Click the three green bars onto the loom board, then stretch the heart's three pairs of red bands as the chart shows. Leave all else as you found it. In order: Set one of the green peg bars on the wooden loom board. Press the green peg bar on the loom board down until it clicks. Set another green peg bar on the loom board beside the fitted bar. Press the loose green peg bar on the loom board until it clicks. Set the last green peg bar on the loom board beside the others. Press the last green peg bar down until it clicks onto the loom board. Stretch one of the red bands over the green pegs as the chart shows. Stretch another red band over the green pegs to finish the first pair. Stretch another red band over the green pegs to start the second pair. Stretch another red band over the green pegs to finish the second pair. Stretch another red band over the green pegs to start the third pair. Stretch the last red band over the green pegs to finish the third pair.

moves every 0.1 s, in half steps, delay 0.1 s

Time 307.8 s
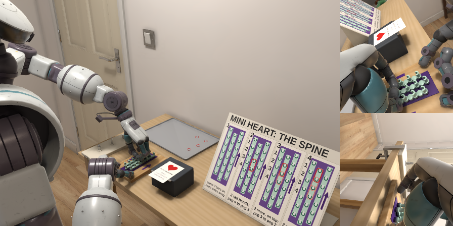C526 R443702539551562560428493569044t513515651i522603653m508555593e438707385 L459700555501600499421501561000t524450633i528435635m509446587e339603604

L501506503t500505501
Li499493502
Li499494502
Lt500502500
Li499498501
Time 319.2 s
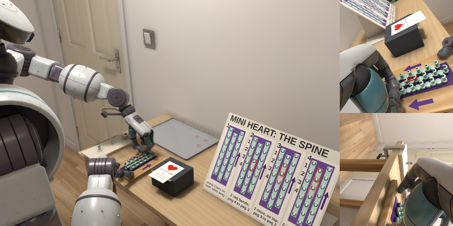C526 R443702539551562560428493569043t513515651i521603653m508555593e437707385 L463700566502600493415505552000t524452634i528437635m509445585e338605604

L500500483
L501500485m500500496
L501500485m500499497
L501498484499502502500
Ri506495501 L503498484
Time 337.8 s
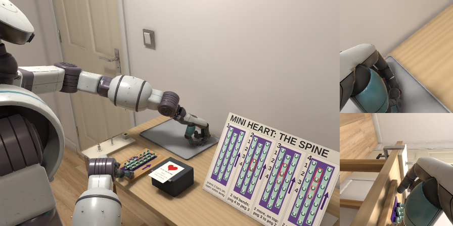C526 R443702539551562560428493569044t513515651i522603653m508555593e438707385 L524709592506599492410502456000t524452632i528438634m509446586e386624598

L503492503t502490495i502508495m500500496
Ri505495501 L503482503t501492496i501507496m500500496
Rt512501502 L501474503t501493497i501505497m500499497
L501478503t501494498i501504498
Lt501495498m500498499
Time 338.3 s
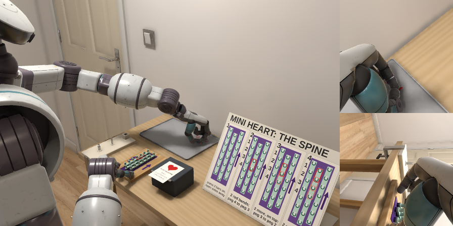C526 R443702539551562560428493569043t513515651i522603653m508555593e438707385 L524705592507599492411502455000t524452633i528438634m509446579e385622599

L502502501t501496498i501503498m500499500
Li500503498m500500501
Lt501497499i500503499m500501502
Lm500501503
Lt501497499
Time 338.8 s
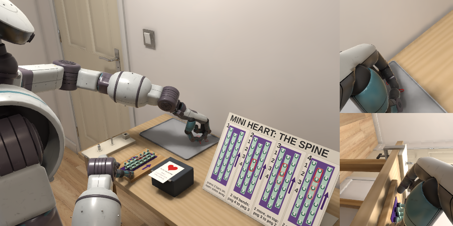C526 R443702539551562560428493569043t513515652i521603653m508555593e437707385 L524703592506599492411502455000t524452633i528437635m509445580e385622599

Lm500500502
Ri504495501 L501504503m500500502
Rt512500501 L499508502497500501500
L497514501497500503500i501502499
L501516504m500500501
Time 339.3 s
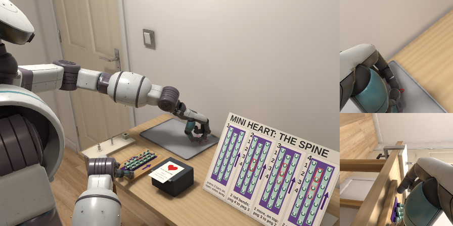C526 R443702538551562560428493569043t513515652i521603653m508555593e438707385 L524704592506599491410501455000t524452634i528437635m509445583e385622599

Ri505496501 L504516506i500502499m500500501
L505512504t500499499i499499499m500500503
Rt512500500 L503508503t500504499i499492500m500500506
Ri505496500 Lt500508500i498487500m500500503
Li498488501m500500503
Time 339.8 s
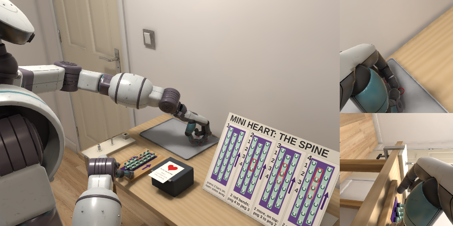C526 R443702539551562560427493569043t513515651i521603654m508555593e438707385 L524706592505599490410500455000t524454633i528433635m509446588e386623598

Rt512500501 Lm499500505
hold
Lm500500503
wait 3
L501500503
Rt512501502 L501494503
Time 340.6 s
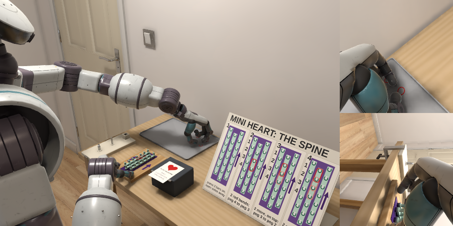C526 R443702539551562560428493569043t513515651i521603653m508555593e438707385 L524706592505599490410500455005t524460633i526423636m509446593e386623598

hold
Rt512501501
L501504503
hold
Lt500498500i500502500
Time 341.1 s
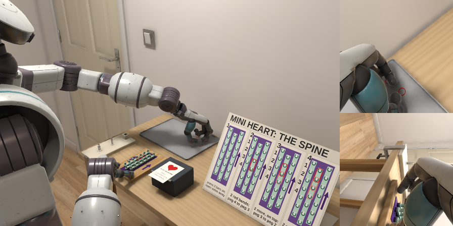C526 R443702539551562560428493569043t513515651i521603653m508555593e437707385 L524705592505599490410500455005t524460633i526423636m509446593e386622598

L496502511t500499500i500501500
L491504520501500503500t501497499i501503499m500500498
L493504519t500499500i500502500m499500500
L499504508500500500500t500500499i500501500
Lt500499499i500502499m500500499
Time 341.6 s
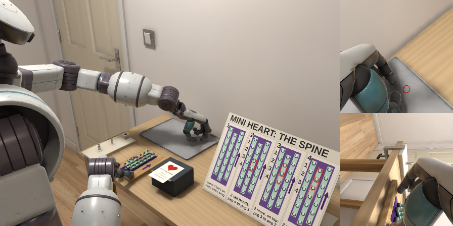C526 R443702539551562560428493569043t513515651i521603653m508555593e438707385 L522705595504600491410500455002t524458633i527425635m509446592e385622599

Lt500498500i500502500m500500501
Lt500499500i500502499m501500500
Lt500499500m500500497
L503504499t500501500i500501500m500500501e504494501
L514510490501496498500t500500501i500500501m500500501
L526516479501492496500
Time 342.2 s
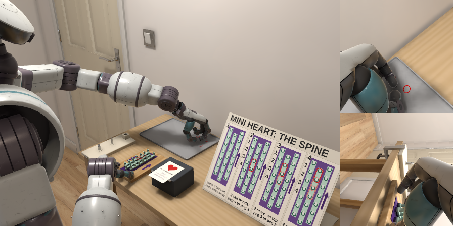C526 R443702539551562560428493569043t513515651i521603653m508555593e438707385 L523705595505599491411500455000t524457633i527428635m509446591e385621599

L523518483501494496500
Ri506496501 L510516495
L501514503
L499512504
Ri505495501 L501508503
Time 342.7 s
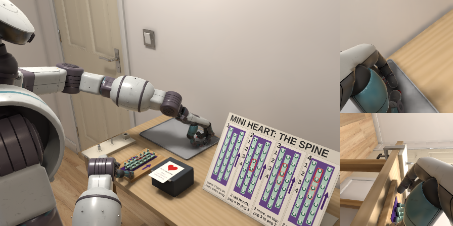C526 R443702539551562560428493569043t513515651i521603653m508555593e438707385 L526708592507599492412503452000t524457634i527427636m509446593e388625597

hold
hold
L501506503
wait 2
Lt500497500i500504500
Rt512501502 Lt500495500i501505500
Li501505500
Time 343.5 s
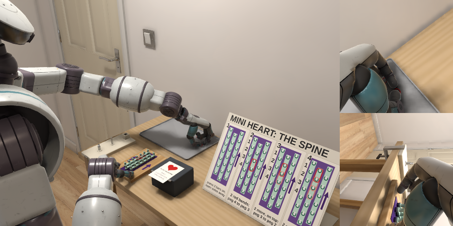C526 R443702539551562560428493569043t513515651i521603653m508555593e438707385 L526709592507599492412503452000t524456633i527429636m509446593e388625597

Lt500500499i501505500
L502508505t500501499i500505499
Li500505499
Rt511500500 Lt500496499i500503498
Lt501489496i502508495m500500497
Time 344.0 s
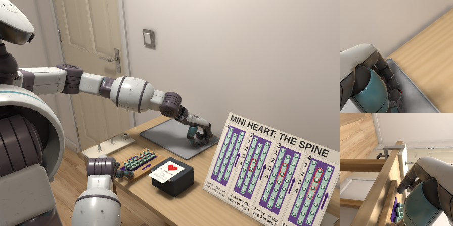C526 R443702538551562560428493569043t513516652i521603653m508555593e437707385 L526709592507599492412503452000t524456633i528437635m509446593e388625597

Lt502482492i503513491m500501496
Rt511500501 L503500503t502484493
Ri505496500 L503492503t501489495i501508495m500500496
L503484503t500492497i501506497m500500496
L502476501t500493497i501505497m500500496
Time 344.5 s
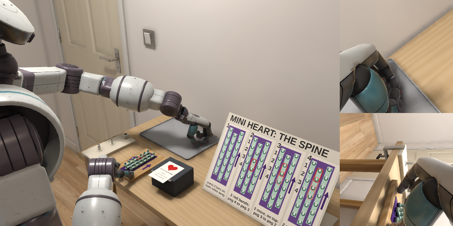C526 R443702539551562560428493569043t513515651i521603653m508555593e438707385 L526707592507599492412503452000t525452633i529438634m509446587e388625597

L502476501t500495498i500504498m500500496
L501488503m500500496
L501500503t500496498i500503498m500500496
Lm500499497
Lt500496499m500498499
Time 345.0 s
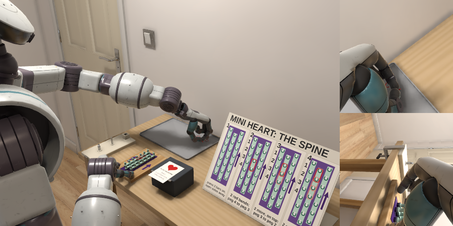C526 R443702539551562560428493569043t513515651i521603653m508555593e437707385 L526703592507599492412503452000t524452633i528437635m509446581e387623598

Lt500497499i500503499m500499501
Lm500500502
L497504503500510500500m500500502
Rt510500501 L490504503499520502500m500500502
L484504505499528502500m500500502
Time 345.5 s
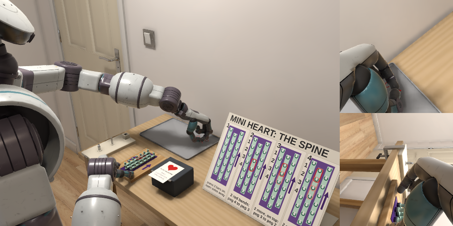C526 R443702539551562560428493569043t513515651i521603653m508555593e437707385 L526703592507599492410503457000t524453634i528437635m509445582e386623598

Ri504495501 L479504505499534502500e484478509
L478504507497536501500m500500502e486478510
L481502506498536499500e489484507
L480506504497536501500e490492505
L481502506497536501500e493496502
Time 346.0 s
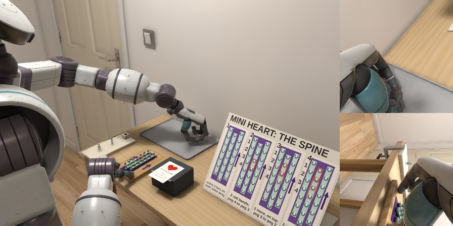C526 R443702539551562560428493569043t513515651i521603653m508555593e437707385 L519704592502600491401501487000t524453634i528437635m509445585e383618600

L481506506499536502500e494504500
L483504507500536500500e496510499
Ri506496501 L484506503497532501500e499514497
L489506502497528501500e504514495
L495512502497518501500e506512494
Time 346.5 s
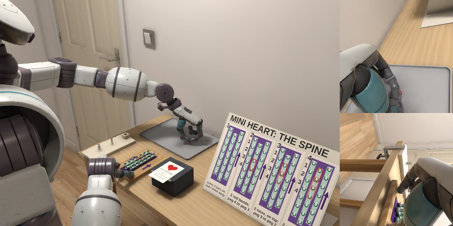C526 R443702539551562560428493569043t513515651i521603653m508555593e438707385 L514704593498600491402500519000t524453634i528437635m509445585e381619600

L499518502499508502500i500502499
L502516501t500500499i500498499m500500502
Lt500504500i499492500m500502505
Lt500507500i498488500m500500506
L501502504t500507500i498489500m500500506
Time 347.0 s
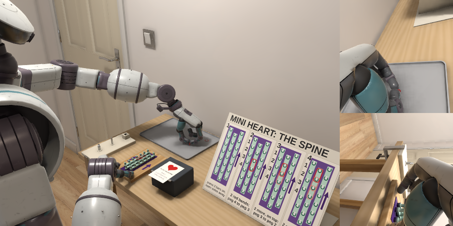C526 R443702539551562560428493569043t513515651i521603653m508555593e438707385 L514707593497600490403499526000t524454633i527432635m509446588e382621599

Li499494500m500500503
Lm500500502
hold
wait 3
L501498503
L501494503
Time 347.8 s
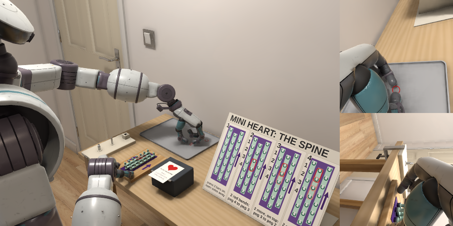C526 R443702539551562560428493569043t513515651i521603653m508555593e438707385 L513706593497599491403499525005t524460633i526424635m509446593e382621599

hold
hold
Ri506496500
hold
L503502503t500497500i500501500
L504502512498500499500t500498500
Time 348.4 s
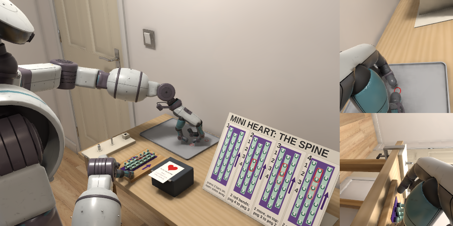C526 R443702539551562560428493569043t513515651i521603653m508555593e437707385 L513705593497600491403499525005t524460633i526424635m509446593e382621600

L505500521498502499500t500497499i500502499m500500498
L504502518498502499500t500499500i500501500m499500500
Lt500501500
Ri505495501 Lt500499500i500501500m500500499
Rt510499500 Lm500500496
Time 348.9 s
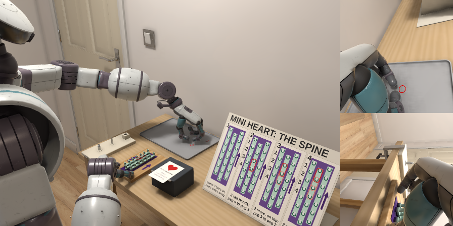C526 R443702539551562560428493569043t513515651i521603653m508555593e437707385 L514705596497599489404500526002t524458633i527425635m508446593e383622599

Lt500501500i500500501m500500501
Lt500499500i500502500m500500501
R502530501 L502504501i500501500m500500503
Rt511500501 L511512491499500497500i500502499m500499500
L519518483499498496500t500498499i500502499m500500497
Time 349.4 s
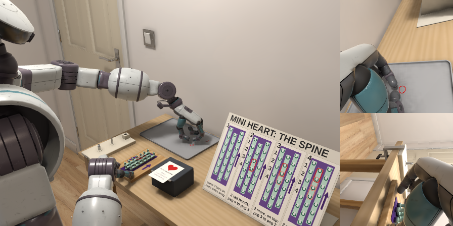C526 R443702539551562560428493569044t513515650i521603653m508555593e438707385 L515705595498599489404501526000t524457633i527427635m508446592e383622599

Ri505496501 L513518487t501500500i500501500m500500501
Rt511501502 L505512498t500500501i500500501
L501512503t500500501m500500502
L501514503
hold
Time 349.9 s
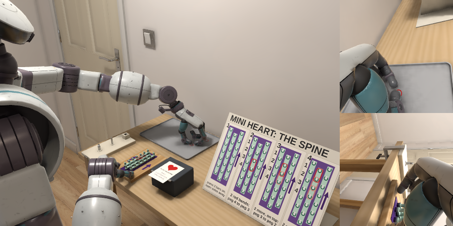C526 R443702539551562560428493569043t513515651i521603653m508555593e438707385 L517708593500599489403502526000t524456633i527427636m508446593e384624598

Rt512500501
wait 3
L501506503
hold
hold
Lt500499500i500502500
Lt500495500i501505500
Li501506500
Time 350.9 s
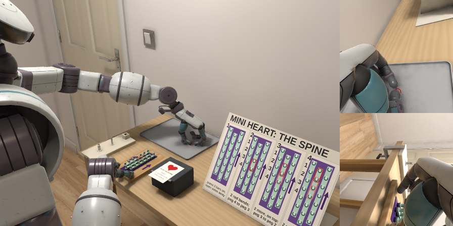C526 R443702539551562560428493569043t513515651i521603653m508555593e438707385 L517709593500599489403502526000t524456633i527428636m508446593e384625598

Lt500499500i501506500
Lt500501499i501505499
Li501505499
Lt500496498i500503498
Lt501488495i501508495m500500497
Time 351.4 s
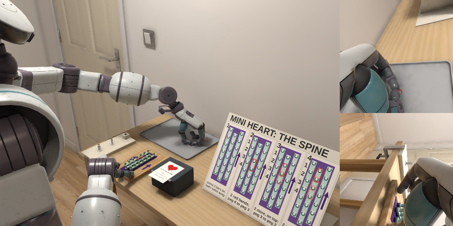C526 R443702539551562560428493569043t513515651i521603653m508555593e438707385 L517709593500599489403502526000t524456633i529437635m508446593e384625598

Ri505496500 Lt502482492i502513491m500501496
L501502503t502483492i503513492m500500496
L501496503t502487494i502510494m500500496
L504488501t501491496i501507496m500500496
L504478501t501493497i501506497m500500496
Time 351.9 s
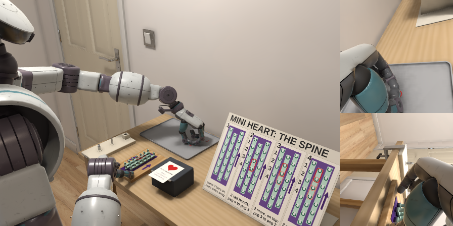C526 R443702539551562560428493569043t513515651i521603653m508555593e437707385 L517708593500599489403502526000t524452633i528438634m509446587e384624598

Ri505496501 L501474503t501494497i501505497m500500496
L501482503t501495498i501504498m500500496
Li501503498m500500496
Lt501496498m500499497
L501504503
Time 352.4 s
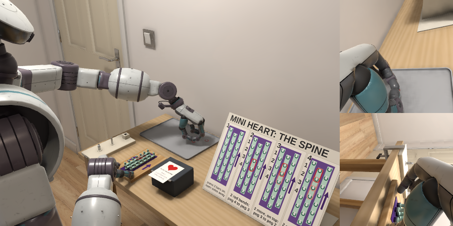C526 R443702539551562560428493569043t513515651i521603653m508555593e437707385 L517703593500599490403502525000t524452633i529437635m509446581e383622599

Lt500497499i500503499m500499501
hold
Lm500500502
Lm500500502
hold
Li500502499m500500502
Lm500501502
Lt500498499m500501503
Li500501499m500500503
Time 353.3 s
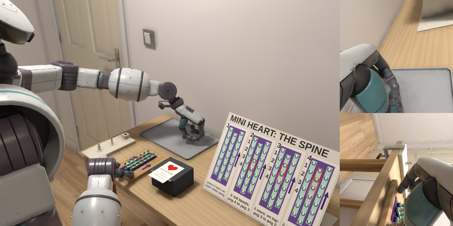C526 R443702539551562560428493569043t513515651i521603653m508555593e437707385 L517703593500599489403502525000t524452634i528437635m509445584e383622599

Rt513500500 Lm500500503
Lm500500503
Ri505495501
Rt513500501 Lm500500502
hold
